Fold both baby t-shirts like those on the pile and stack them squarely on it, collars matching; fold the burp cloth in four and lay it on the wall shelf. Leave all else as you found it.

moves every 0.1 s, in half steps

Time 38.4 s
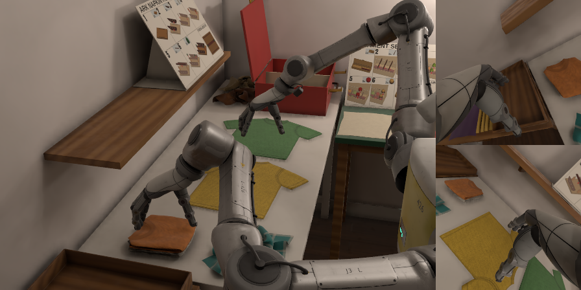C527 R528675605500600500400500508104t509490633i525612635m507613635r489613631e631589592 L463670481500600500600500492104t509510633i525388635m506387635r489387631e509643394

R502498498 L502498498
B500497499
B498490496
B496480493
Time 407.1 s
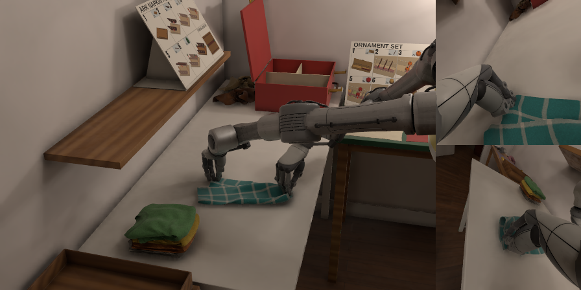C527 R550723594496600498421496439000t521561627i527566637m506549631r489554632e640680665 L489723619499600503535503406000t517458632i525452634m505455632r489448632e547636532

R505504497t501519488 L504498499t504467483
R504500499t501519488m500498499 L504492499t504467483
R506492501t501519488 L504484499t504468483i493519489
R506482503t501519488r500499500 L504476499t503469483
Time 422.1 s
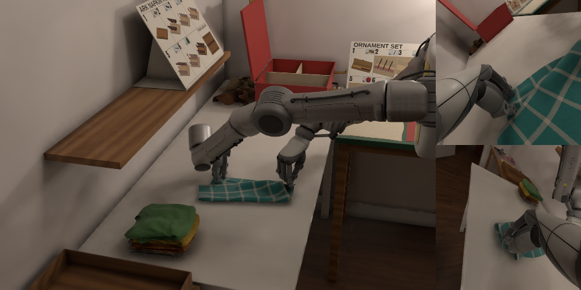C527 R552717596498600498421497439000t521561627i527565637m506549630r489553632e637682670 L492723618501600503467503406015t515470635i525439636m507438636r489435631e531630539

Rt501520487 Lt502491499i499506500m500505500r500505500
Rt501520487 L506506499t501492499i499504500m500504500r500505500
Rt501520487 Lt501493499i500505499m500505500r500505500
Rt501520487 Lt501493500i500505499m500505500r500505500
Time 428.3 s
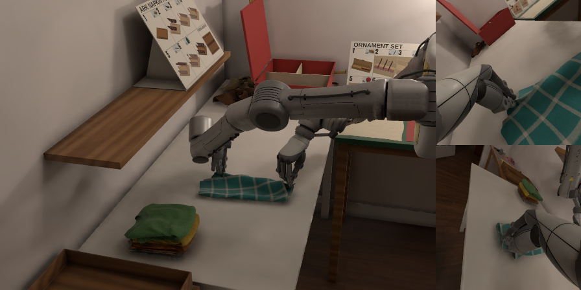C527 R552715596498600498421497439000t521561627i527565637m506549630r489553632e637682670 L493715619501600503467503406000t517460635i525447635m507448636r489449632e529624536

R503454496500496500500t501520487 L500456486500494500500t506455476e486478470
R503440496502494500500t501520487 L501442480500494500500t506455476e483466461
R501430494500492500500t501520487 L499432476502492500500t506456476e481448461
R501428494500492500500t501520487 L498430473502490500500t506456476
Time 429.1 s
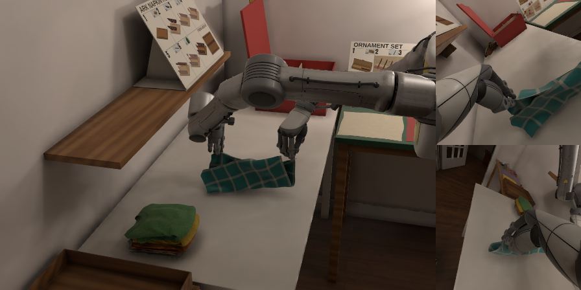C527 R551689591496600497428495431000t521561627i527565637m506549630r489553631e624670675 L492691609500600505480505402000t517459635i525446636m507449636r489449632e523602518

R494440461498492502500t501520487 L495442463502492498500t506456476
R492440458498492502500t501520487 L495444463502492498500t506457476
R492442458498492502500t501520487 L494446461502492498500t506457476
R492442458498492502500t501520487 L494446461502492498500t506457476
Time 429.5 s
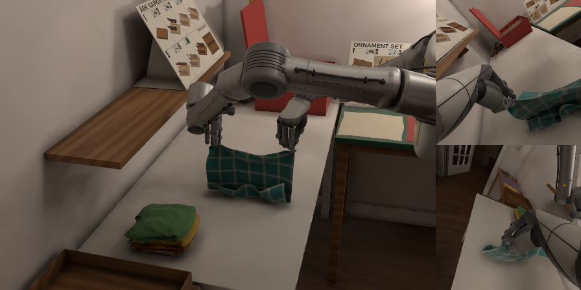C527 R549677583495600495432493427000t521561627i527565637m506549630r489553631e614664672 L490679601501600507486507401000t517459635i525446636m507449636r489449632e523592509

R494442459498492502500t501520487 L494444461502492498500t506457476
R494442461498492502500t501520487 L494442461502494500500t506457476
R493440463498494502500t501520487 L494440461502494500500t506457476
R493440463498494502500t501520487 L496440461502494498500t506457476
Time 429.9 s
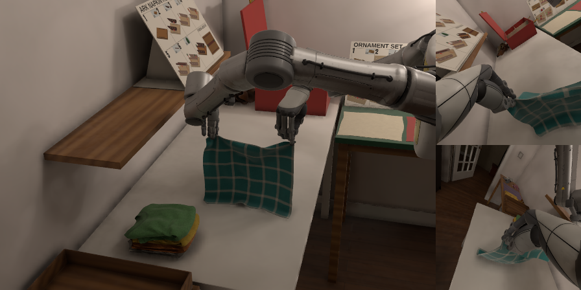C527 R547665575495600494435492424000t521561627i527565637m506549630r489553631e604657668 L488668593500600509491509401000t517459635i525446636m507449636r489449632e525583499

R494440461498494502500t501520487 L494442459502494498500t506457476
R492444458498494502500t501520487 L492446456502494500500t506457476
R489450452498494502500t501520487 L489452452502494500500t506457476
R486460445498494502500t501520487 L488460446t506457476
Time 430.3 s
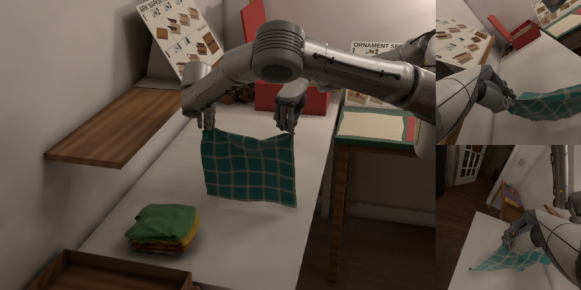C527 R545655565494600492439490421000t521561627i527565637m506549630r489553631e594650662 L486657584500599510495510401000t517459635i525446636m507449636r489449632e528576490

R485474439t501520487 L485474439500498498500t506457476
R483490435t501520487 L483490435t506457476
R484500443t501520487 L484502443t506457476e501518462
R490504458t501520487 L488504458t506457476e498522471
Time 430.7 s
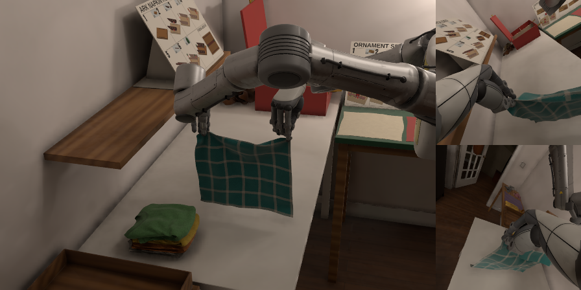C527 R541653553494600492440490421000t521561627i527565637m506549630r489553631e586647651 L482656571501599511496511401000t517459635i525446636m507449636r489449632e530576480

R495504477t501520487 L495502477t506457476e498516488
Rt501520487 L501500492t506457476
Rt501520487 Lt506457476
Rt501520487 Lt506457476
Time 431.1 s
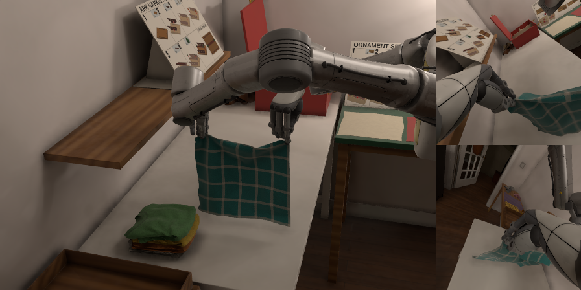C527 R540654551494599491440490421000t521561627i527565637m506549630r489553631e584647649 L482656569501599510496510401000t517459635i525446636m507449636r489449632e530577478

Rt501520487 Lt506457476
Rt501520487 Lt506457476
Rt501520487 Lt506457476
R504498503t501520487 L503498505t506457476
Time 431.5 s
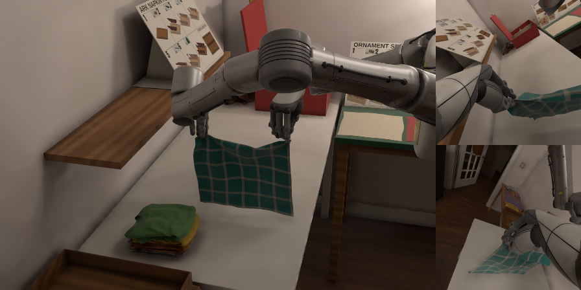C527 R540654551494599492440490421000t521561627i527565637m506549630r489553631e584647649 L482656569501599510496510401000t517459635i525446636m507449636r489449632e530577478

Rt501520487 Lt506457476
Rt501520487 Lt506457476
Rt501520487 Lt506457476
Rt501520487 Lt506457476
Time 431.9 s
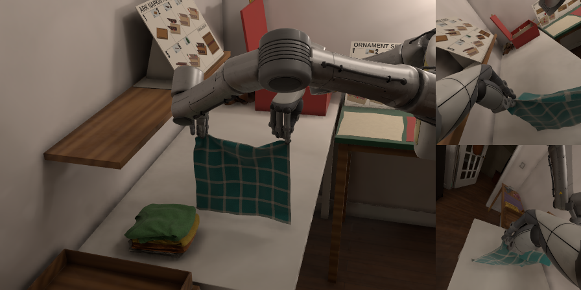C527 R540654551494599491440489421000t521561627i527565637m506549630r489553631e585647649 L482656570501599510496510401000t517459635i525446636m507449636r489449632e530577478

Rt501520487 Lt506457476
Rt501520487 Lt506457476
Rt501520487 Lt506457476
Rt501520487 Lt506457476
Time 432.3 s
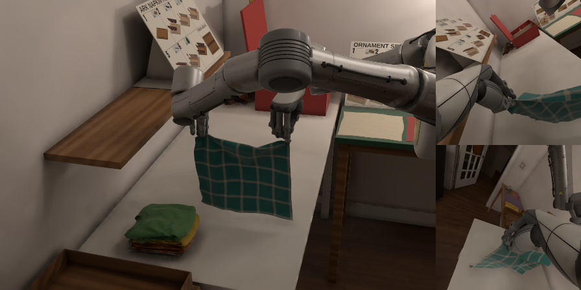C527 R540654551494599491440489421000t521561627i527565637m506549630r489553631e585647649 L482656570501599510496510401000t517459635i525446636m507449636r489449632e530577478

Rt501520487 Lt506457476
Rt501520487 Lt506457476
Rt501520487 Lt506457476
Rt501520487 Lt506457476
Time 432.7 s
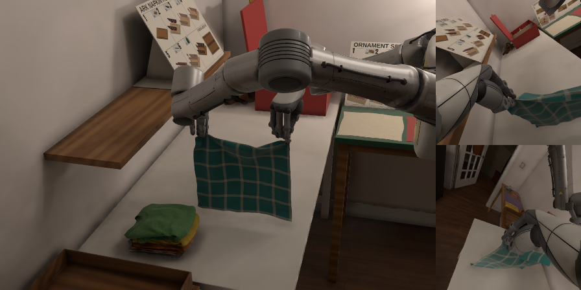C527 R540654551494599491440489421000t521561627i527565637m506549630r489553631e585647649 L482656570501599510496510401000t517459635i525446636m507449636r489449632e530577478

Rt501520487 Lt506457476
Rt501520487 Lt506457476
Rt501520487 Lt506457476
Rt501520487 Lt506457476
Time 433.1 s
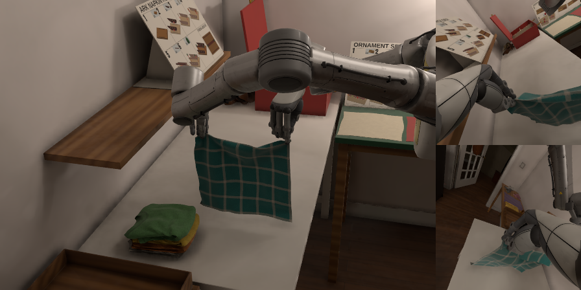C527 R540654551494599491440489421000t521561627i527565637m506549630r489553631e585647649 L482656570501599510496510401000t517459635i525446636m507449636r489449632e530577478

Rt501520487 Lt506457476
Rt501520487 Lt506457476
Rt501520487 Lt506457476
Rt501520487 Lt506457476
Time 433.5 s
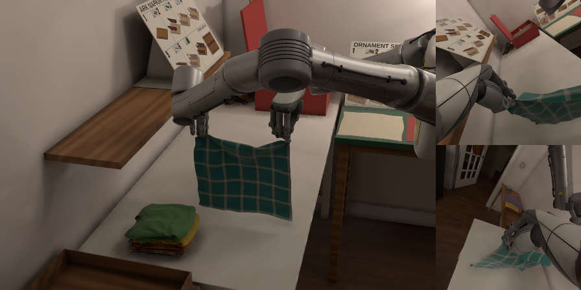C527 R540654551494599491440489421000t521561627i527565637m506549630r489553631e585647649 L482656570501599510496510401000t517459635i525446636m507449636r489449632e530577478

Rt501520487 Lt506457476
Rt501520487 Lt506457476
Rt501520487 Lt506457476
Rt501520487 Lt506457476
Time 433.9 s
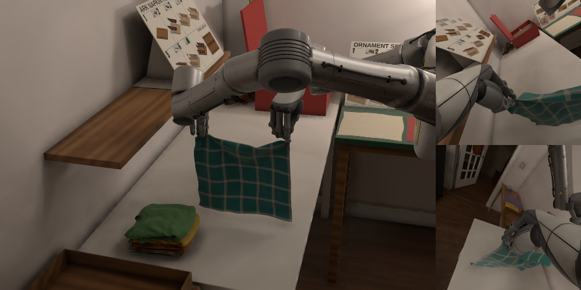C527 R540654551494599491440489421000t521561627i527565637m506549630r489553631e585647649 L482656570501599510496510401000t517459635i525446636m507449636r489449632e530577478

Rt501520487 Lt506457476
Rt501520487 Lt506457476
Rt501520487 Lt506457476
Rt501520487 Lt506457476
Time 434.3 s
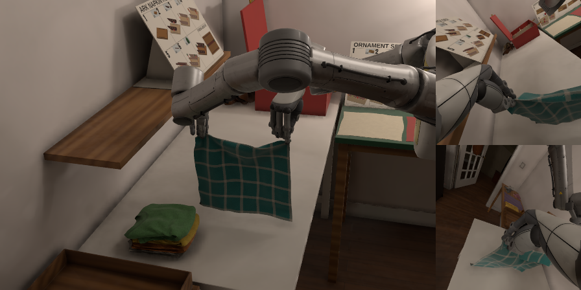C527 R540654551494599491440489421000t521561627i527565637m506549630r489553631e585647649 L482656570501599510496510401000t517459635i525446636m507449636r489449632e530577478

Rt501520487 Lt506457476
Rt501520487 Lt506457476
Rt501520487 Lt506457476
Rt501520487 Lt506457476
Rt501520487 Lt506457476
R505504505t501520487 L503504505t506457476
R507514509t501520487 L505514509t506457476
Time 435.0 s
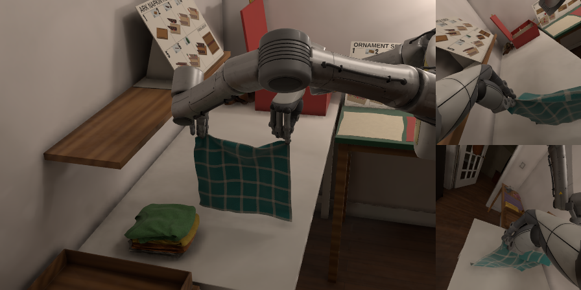C527 R540654551494599491440489421000t521561627i527565637m506549630r489553631e585648649 L482656570501599510496510401000t517459635i525446636m507449636r489449632e530578479

R507526519t501520487 L508526517t506457476
R510538528t501520487 L512538528t506457476
R513544534500502500500t501520487 L515544537500502502500t506457476
R517546539502504498500t501520487 L516544541498504502500t506457476
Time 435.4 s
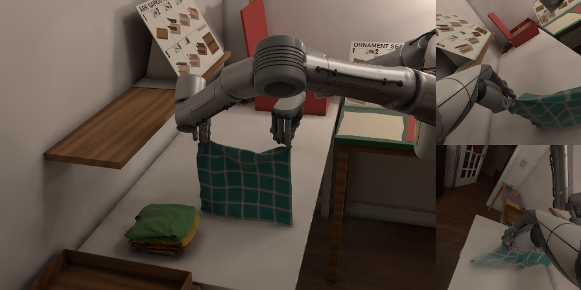C527 R542661556494599491439489421000t521561627i527565637m506549630r489553631e590653654 L483664575501599510495510401000t517459635i525446636m507449636r489449632e527582482

R516542543504508499500t501520487e539534526 L516540541498506502500t506457476
R518540543504508499500t501520487 L516538543498508502500t506457476
R518538543503508496500t501520487 L518536545498510502500t506457476
R516538545503508496500t501520487 L517538547498508500500t506457476
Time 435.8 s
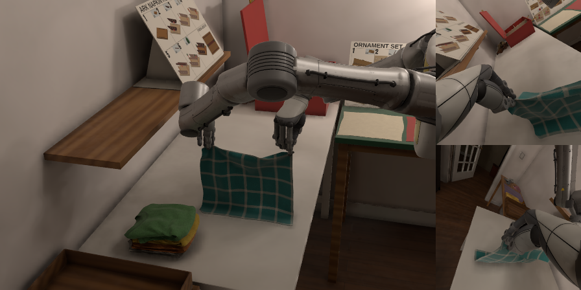C527 R545670565495600494435492424000t521561627i527565637m506549630r489553631e598659659 L486673583501600508490508401000t517459635i525446636m507449636r489449632e524587491

R516538545502506498500t501520487 L517538547498506500500t506457476
R516538545t501520487 L516538543t506457476
R516538543t501520487 L516538543500500502500t506457476
R518540543t501520487 L516538543t506457476
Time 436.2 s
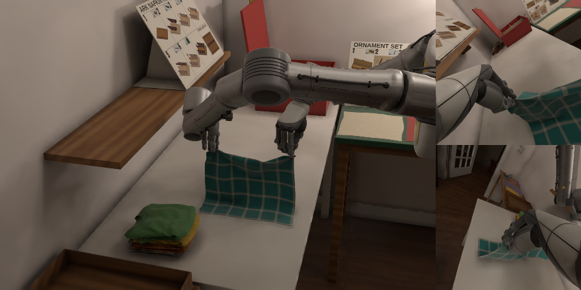C527 R548678574495600495433493426000t521561627i527565637m506549630r489553631e607664666 L489681593501600507487507401000t517459635i525446636m507449636r489449632e523593500

R518540543t501520487 L518540543t506457476
R516540543t501520487 L516538543t506457476
R514540542t501520487 L516538543t506457476
R514540542t501520487 L518538541t506457476
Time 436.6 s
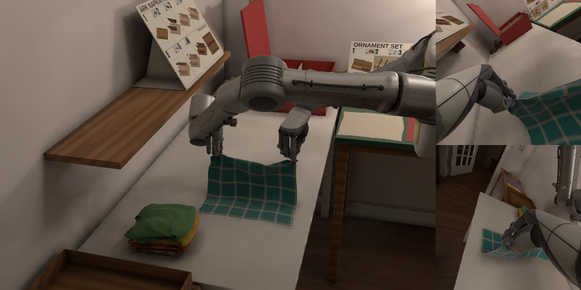C527 R551687583495600495433493426000t521561627i527565637m506549630r489553631e618667672 L491690602501600507487507401000t517459635i525446636m507449636r489449632e522600508

R516540543t501520487 L516538541t506457476
R516538543t501520487 L516538541t506457476
R516538543t501520487 L516536543t506457476
R516538543t501520487 L516536543t506457476
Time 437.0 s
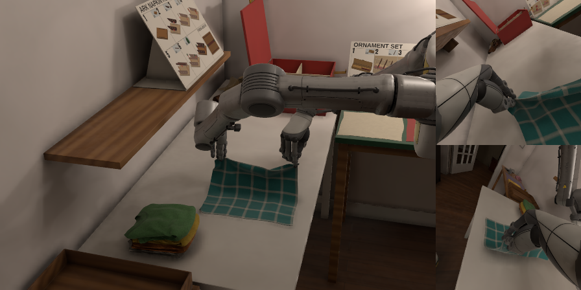C527 R553695592495600495433493426000t521561627i527565637m506549630r489553631e628669677 L494698611501600507487507401000t517459635i525446636m507449636r489449632e522607516

R516540543t501520487 L516536543t506457476
R514540542t501520487 L516534543t506457476
R514540540t501520487 L516536541t506457476
R514540540t501520487 L516536541t506457476
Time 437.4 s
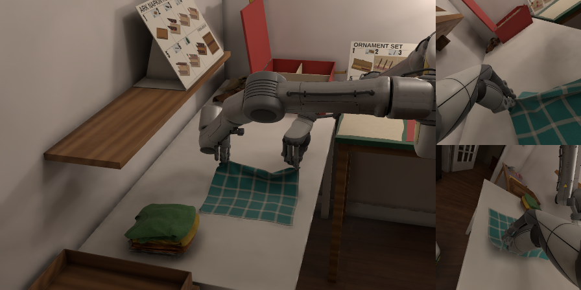C527 R556704601495600495433493426000t521561627i527565637m506549630r489553631e638669681 L497706620501600507487507401000t517459635i525446636m507449636r489449632e524615524

R516540541502500498500t501520487 L514536540500500502500t506457476
R516542541505500497500t501520487 L514536540496500501500t506457476
R513544536505500497500t501520487 L513536536496500501500t506457476
R510550528t501520487 L512540528498500502500t506457476
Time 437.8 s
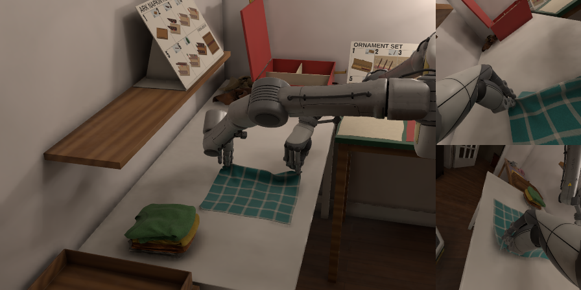C527 R559713610497600497433496426000t521561627i527565637m506549630r489553631e646669684 L500714629501600504487504401000t517459635i525446636m507449636r489449632e528622535

R506546515t501520487 L510542516498500502500t506457476
R503538507t501520487 L505534507t506457476
R502524500t501520487 L502520500t506457476
Rt501520487 L503508496t506457476
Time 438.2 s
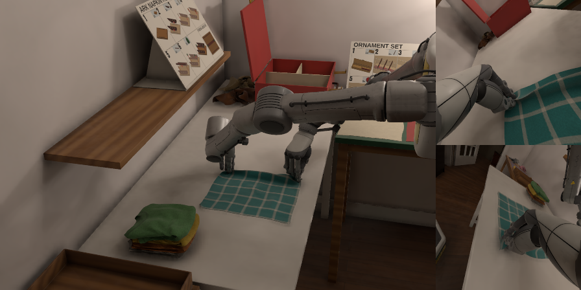C527 R560721613497600497433496426000t521561627i527565637m506549630r489553631e649671683 L501721631501600503487503401000t517459635i525446636m507449636r489449632e531629539

Rt501520487 Lt506457476
Rt501520487 Lt506457476
Rt501520487 Lt506457476
Rt501520487 L500498498t506457476
Rt501520487 Lt506457476
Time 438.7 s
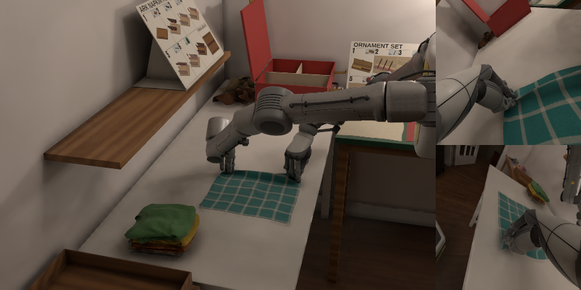C527 R560722613497600497433496426000t521561627i527565637m506549630r489553631e649671683 L501722631501600503487503401000t517459635i525446636m507449636r489449632e531630539

R501498496t501520487 Lt506457476
Rt501520487 Lt506457476
Rt501520487 Lt506457476
Rt501520487 Lt506457476
Rt501520487 Lt506457476
Rt501519488i494472488 Lt506457477i493524487r500499500
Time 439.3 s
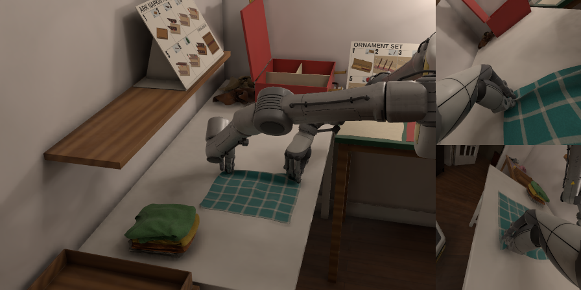C527 R560722612497600497433496426000t521561627i527565637m506549630r489553631e649671683 L501722631501600503487503401000t517459635i525446636m507449636r489449632e531630539

Rt499507496i496480492m500505502r500507501 Lt503471486i496513494m499502496r500492501
Rt495480505i498500497m501520504r500516501 L502496498t499499497i500489501m500487501r500482501
R502496500t494466507i498514498m502530505r500526500 Lt497520500i500475500m500475501r500471501
Rt493464507i498517499m501523503r500519499 L502496498t496524500i500475499m500473500r500480500
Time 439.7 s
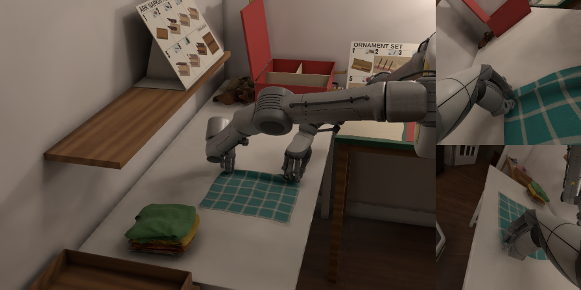C527 R560721613497600497433496426018t517538633i526572635m508572635r489573632e649671683 L501722631501600503487503401021t516467634i525430636m506430636r489425633e532630539

Rt495473503i499515500m499515501 L502496498i499482499m500482499r500491499
R502498498t498488500i499505500r500505500 Lt499507500m500493499r500496499
R502496500 L502496498i500499500r500497499
L502496498
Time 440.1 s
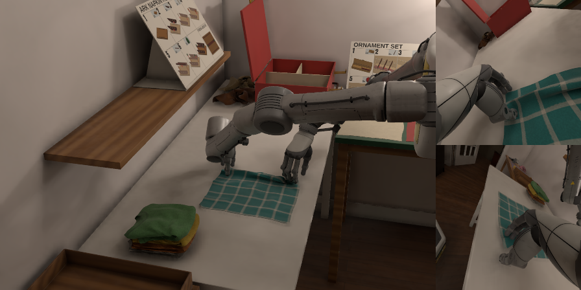C527 R560721613497600497433496426045t514520634i525581635m507581635r489581632e649671684 L501721632501600503487503401046t514480634i525419635m506418635r489419631e532630539

R502496500 L502496500
L502496498
L502496498
R502496498 L502494498
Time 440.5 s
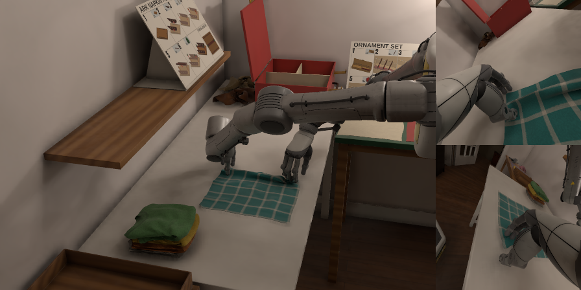C527 R560721613497600497433496426045t514520634i525581635m506582635r489581632e649670684 L501721632501600503487503401045t514480634i525419635m506418635r489418631e532629540

hold
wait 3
L501498496
L501498494
hold
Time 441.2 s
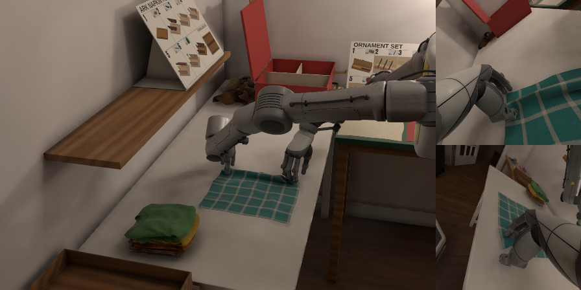C527 R560721613497600497433496426045t514520634i525581635m506582635r489581632e649670684 L501721632501600503487503401045t514480634i525419635m506418635r489418631e532629540

hold
hold
R500492498 L501490496
R500486498500498500500 L501484496
R500476498 L500474498500502500500
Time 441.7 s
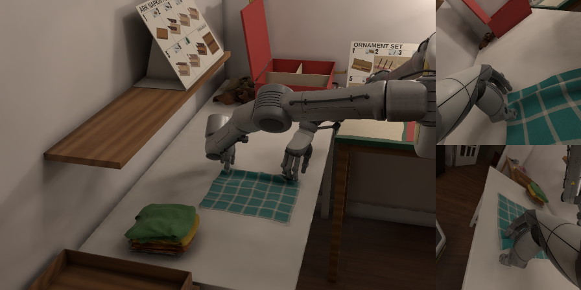C527 R560719613497600497433496426045t514520634i525581635m506582635r489581632e649669684 L501719632501600503487503401045t514480634i525419635m506418635r489418631e531628539

R500470498500496500500 L503470496500504500500
R500466498500494498500 L501466496
R500468498 L498468498500504500500
R500474498502496500500 L500474498
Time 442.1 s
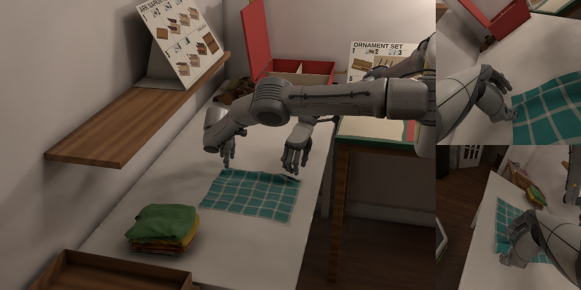C527 R560713614498600497436497424045t514520634i525581635m506582635r489581632e646665687 L500713632501600503484503401045t514480634i525419635m506418635r489418631e530623539

R502480498 L500480498
R500488498500498500500 L503488496
L503494496
hold
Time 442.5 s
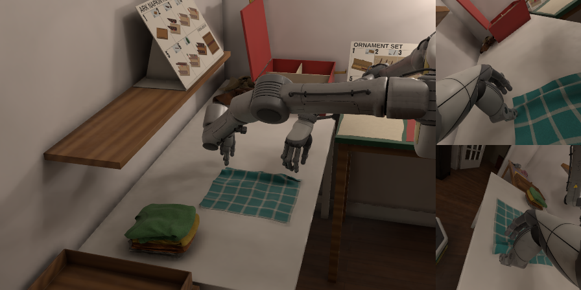C527 R560711614498600497437497423045t514520634i525581635m506582635r489581632e646664687 L500711632501600503484503401045t514480634i525419635m506418635r489418631e530621539

hold
R498498488500496500500t500501500i500499500m500499500 L497498490502502500500t500499500i500501500m500501500r500501500
R494498475500490500500 L493498479502506500500
R485498462500486500500 L488498468500508500500
R481498453500482500500 L485498462500508500500
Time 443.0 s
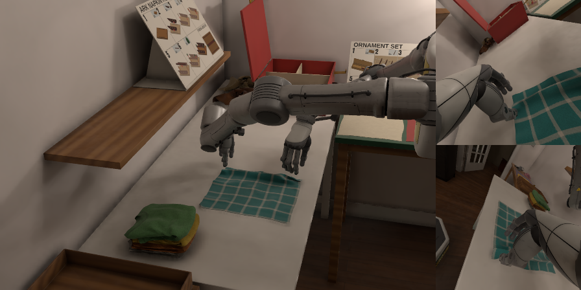C527 R558711609498600497441496419044t514521634i525580635m506581635r489581632e641664686 L499711629501600504481504402044t514479634i525420635m506419635r489419631e529621536

R481498449500480500500 L484498457500510500500
R481498449500480500500 L482498455500510500500
R481500449500480500500 L485500453500510500500
R481506449500480500500 L483506453500510500500
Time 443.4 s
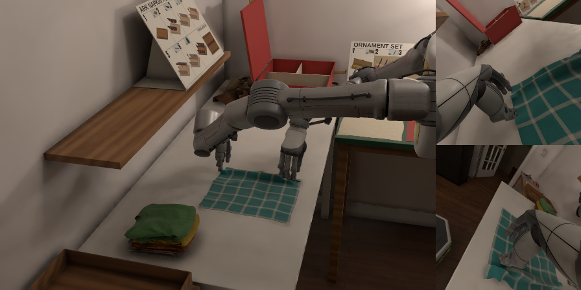C527 R554711599499600497454497412043t514521634i525580635m506581635r489581632e630664681 L495711620501600504474504404044t514479634i525420635m506419635r489419631e527622530

R481514451500480502500 L484516455500510500500
R482522455500482500500 L486522458500508500500
R487522466500488500500 L491522466498506500500
R493516477500492500500 L495516477498504500500
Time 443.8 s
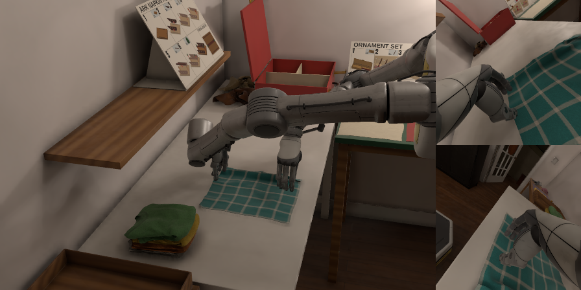C527 R550715590500600497465497406043t514521634i525580635m506581635r489581632e621666676 L492716612501600504468504405044t514479634i525420635m506419635r489419631e526626526

R497508490500496502500 L500508488500504500500
hold
R502500498 L502498498500500500500
hold
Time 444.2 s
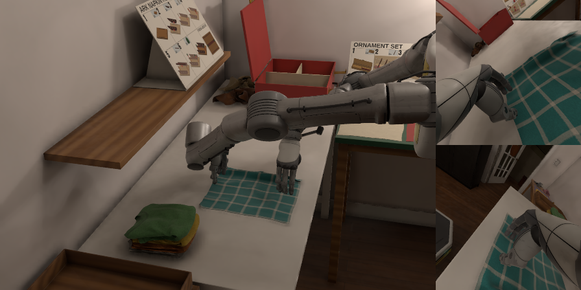C527 R550717589499600497467497406043t514521634i525580635m506581635r489581632e620666674 L491717611501600504467504406044t514479634i525420635m506419635r489419631e526627526

hold
R502502500 L503502496
R502508500500498500500 L503506496
R502514498 L503514496
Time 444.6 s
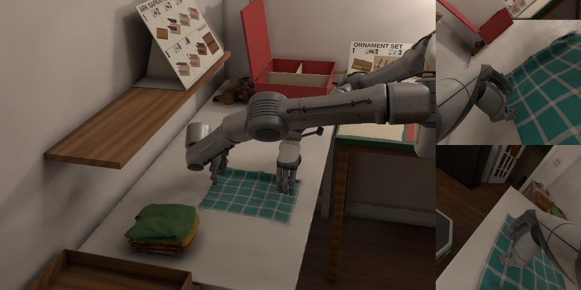C527 R550717589499600497467497406043t514521634i525580635m506581635r489581632e621667674 L491718610501600503467504406044t514479634i525420635m506419635r489419631e526628526

R502518498 L503518496
R502522498 L505520497
R502522498500498500500 L503518496
R502516498 L503516496
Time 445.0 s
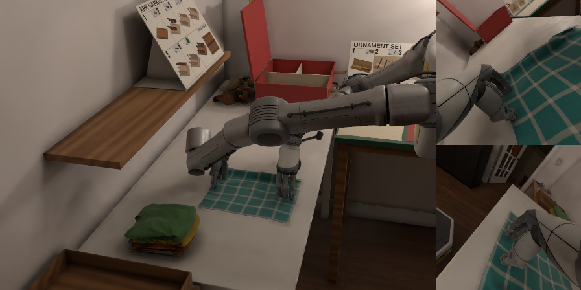C527 R550722589499600497468497405043t514521634i525580635m506581635r489581632e621668673 L491722610501600503467504406044t514479634i525420635m506419635r489419631e527632527

R502510498 L503512496
R502506498
hold
hold
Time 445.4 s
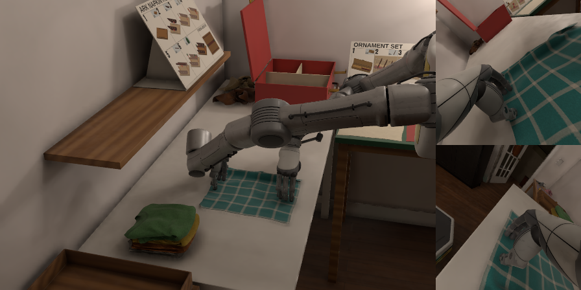C527 R550723589499600497468497405043t514521634i525580635m506581635r489581632e621669673 L491723610501600503467503406043t514479634i525420635m506419635r489419631e528633528

Rt500502501i500496500m500496500r500496500 Lt501497500i500503500m500503500r500503500
Rt501503501i500495500m500495500r500494500 Lt501496500i500505500m500505500r500505500
Rt501504500i500495500m500495500r500494500 Lm500505500r500505500
Rt501505500i500495500m500495500r500494500 Lt501495500i500504500m500505500r500505500
